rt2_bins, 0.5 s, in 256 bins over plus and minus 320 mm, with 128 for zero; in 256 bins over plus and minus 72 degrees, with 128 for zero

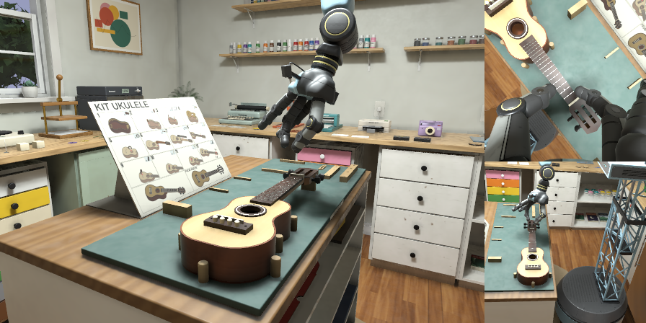R 528 139 177, 27 31 -91, 76 -65 0, 33, tips 0 -29 176, 30 125 157, 0 28 178, -30 125 157. Base. Camera 256 908 307, 46 -86 -22, -88 -47 1

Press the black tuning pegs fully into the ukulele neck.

0 135 121 121 137 122 172 231 128 131 128 128 128 128 128 125 128 128 128 128 128 128 128
